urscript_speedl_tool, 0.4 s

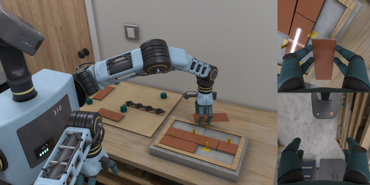R -161 621 526, 0 100 0, 48 0 88, 112, tips 19 -66 131, 19 66 131, -19 66 131, -19 -66 131. L 233 729 966, -1 100 0, 1 0 100, 52, tips 19 35 131, 19 -34 131, -19 -34 131, -19 34 131. Base. Camera 832, -4 52 86, 100 7 0

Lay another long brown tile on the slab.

speedl(in_tool([0.000, 0.000, 0.000, 0.00, 0.00, 0.00]), a=5) # right
rq_move(0) # right
set_thumb([0.000, 0.000, 0.000]) # right
set_index([0.000, 0.000, 0.000]) # right
set_middle([0.000, 0.000, 0.000]) # right
set_ring([0.000, 0.000, 0.000]) # right
speedl(in_tool([-0.084, -0.082, 0.017, -0.01, 0.00, 0.87]), a=5) # left
rq_move(170) # left
set_thumb([0.000, 0.000, 0.000]) # left
set_index([0.000, 0.000, 0.000]) # left
set_middle([0.000, 0.000, 0.000]) # left
set_ring([0.000, 0.000, 0.000]) # left
set_base([0.000, 0.000, 0.000])
